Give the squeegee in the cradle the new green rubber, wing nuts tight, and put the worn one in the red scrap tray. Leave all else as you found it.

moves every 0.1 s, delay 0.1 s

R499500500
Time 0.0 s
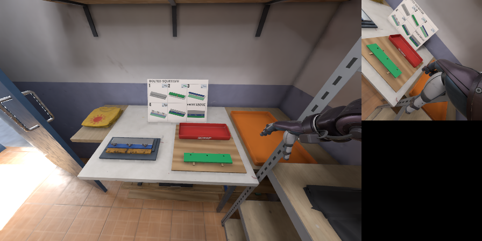C539 R576577315500600500486500599081t513490603i518589604m503590605r489590602l476588586e615548237

B500502500
B500509498
B500518496
B500528494
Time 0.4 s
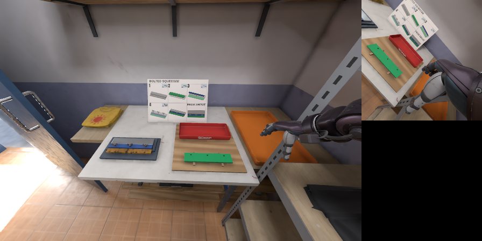C539 R575577315499600500486500599081t513490603i518589604m503590605r489590602l476588586e615548237

B501536493
B501544492
B501552490
B501558489
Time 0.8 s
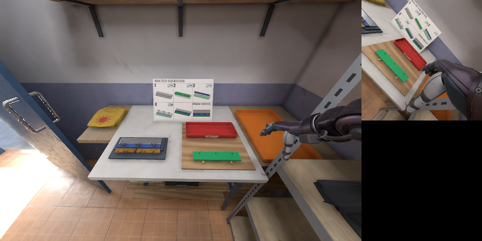C539 R575577315500600500486500599081t513490603i518589604m503590605r489590602l476588586e617548238

B501564487
B501568487
B501571486
B501573486
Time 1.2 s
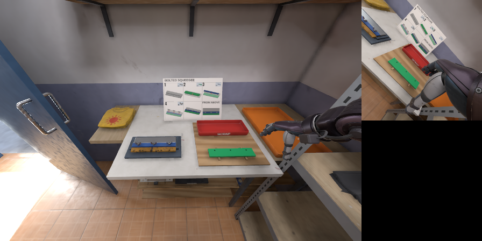C539 R576577315500600500486500599081t513490603i518589604m503590605r489590602l476588586e618548238

B501573485
B502574485
B502572486
B501568487
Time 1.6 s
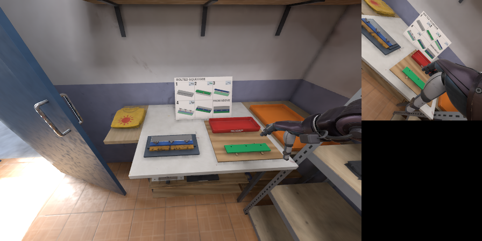C539 R576577315500600500486500599081t513490603i518589604m503590605r489590602l476588586e619548238

B501565488
B501559488
B501553489
B500546491
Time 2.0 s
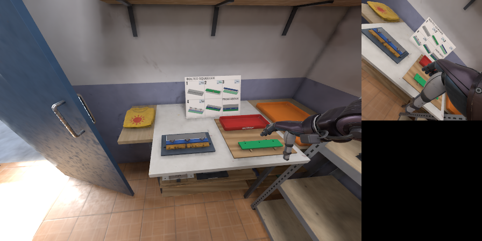C539 R576577315500600500486500599081t513490603i518589604m503590605r489590602l476588586e618548238

B500539493
B500529494
B501520496
B501511498
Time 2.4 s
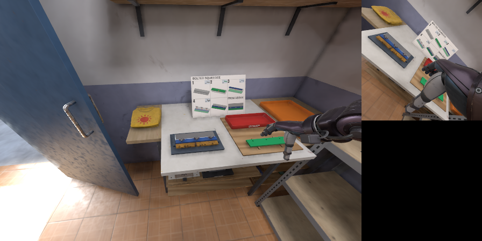C539 R577577315500600500487500599081t513490603i518589604m503590605r489590602l476588586e617548237

R500500501
hold
hold
hold
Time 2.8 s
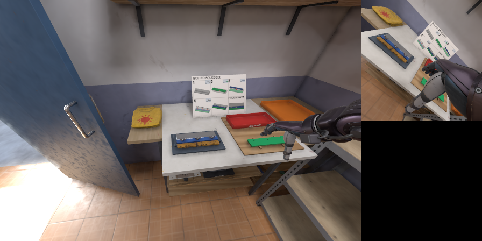C539 R576577315500600500487500599081t513490603i518589604m503590605r489590602l476588586e615548236

hold
hold
hold
hold
R498500500
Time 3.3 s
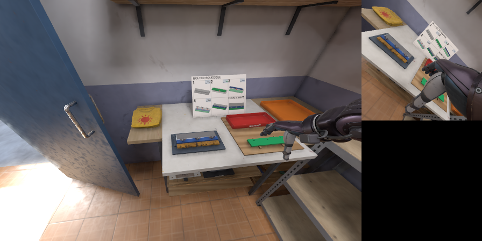C539 R576577315500600500486500599081t513490603i518589604m503590605r489590602l476588586e615548237

R494500501500500503500
R486502503499501508500
R477503505498502515500
R467504507497504522500
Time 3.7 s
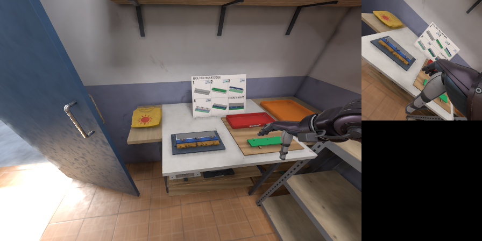C539 R573577315493600499487500599081t513490603i518589604m503590605r489590602l476588586e615549238

R459502508495506529500
R451500508492507535500
R445496508489509541500
R441491509484511546500
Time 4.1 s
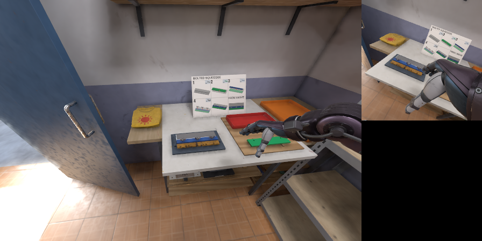C539 R555578318454589494494504600081t513490603i518589604m503590605r489590602l476588586e615550242

R441486510478514550500
R442481512471516554500
R447477515464518557500
R455475520458520559500
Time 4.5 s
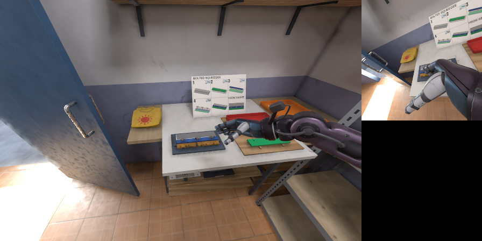C539 R531570322408536487501535594081t513490603i518589604m503590605r489590602l476588586e614554252

R465477527451521560500
R475479533446522560500
R487483537442522559500
R499485538440522559500
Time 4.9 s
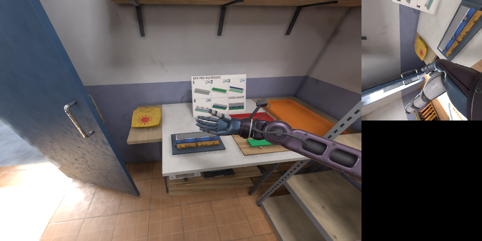C539 R519559334411459518475579556081t513490603i518589604m503590605r489590602l476588586e611560263

R509488538439521560500e493494516
R517493535440520559500e495496512
R519503531441519558500e496499510
R519510526443519558500e496497509
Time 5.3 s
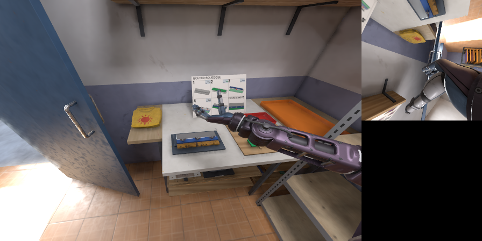C539 R525555350468448579421561508081t513490603i518589604m503590605r489590602l476588586e608559271

R516520521444520558500e495497511
R512529517445521556500e494498512
R507538512447523552500e491498516
R502544506449525548500e489498518
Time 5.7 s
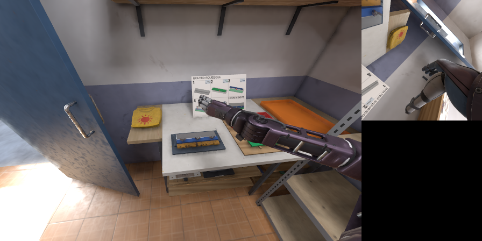C539 R533565359511513598401493512081t513490603i518589604m503590605r489590602l476588586e606558275

R499548500452528544500e488498519
R496547494455529538500e488497519
R495544489459529532500e489497517
R495539485463529526500e489497516
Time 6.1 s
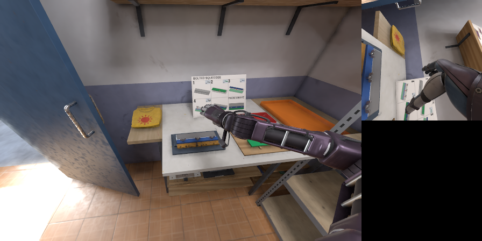C539 R533586358516577562429465561081t513490603i518589604m503590605r489590602l476588586e602557282

R495533483468528521500e490498514
R495527483472526517500e491498513
R495522483477522512500e491499511
R497517485481519509500e493499509
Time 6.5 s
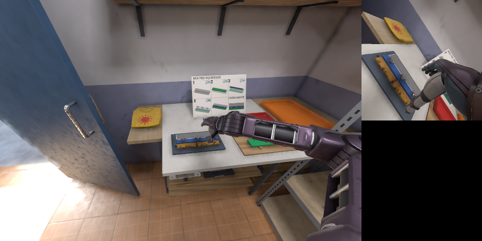C539 R531600350506598520466483592081t513490603i518589604m503590605r489590602l476588586e597556288

R498513487485516506500e494499507
R498508490490511504500e496499505
R498504493494506502500e498500503
Re499500501
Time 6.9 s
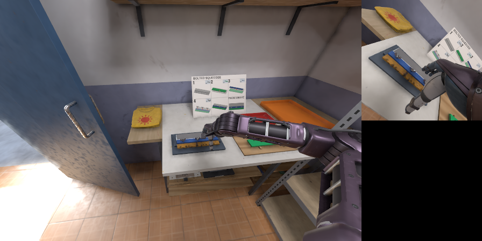C539 R531605345500600501486499599081t513490603i518589604m503590605r489590602l476588586e595556291

R499500499499501500500
hold
hold
hold
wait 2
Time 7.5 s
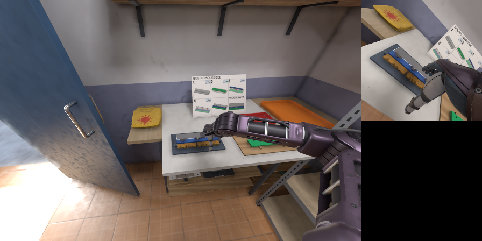C539 R531605345500600500487500599081t513490603i518589604m503590605r489590602l476588586e594556291

R499499499
hold
R498499499
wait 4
Ri499500500m500490501r500495501l500499500
Ri497500500m500463490r500472499l501485506
Ri496500500m501450470r501448478l504459500
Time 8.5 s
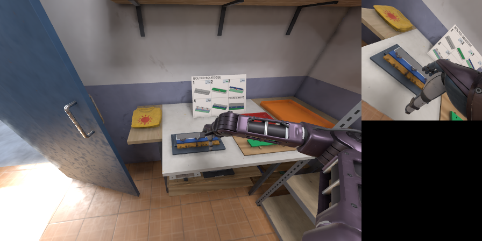C539 R530605345500600500487500599081t513490603i518589604m503588606r489589602l476587586e594556291

Ri496500500m502462462r502453460l506447479
Rm502483470r501474457l504463462
Rm501496486l501485465
Rm500498494l500500484
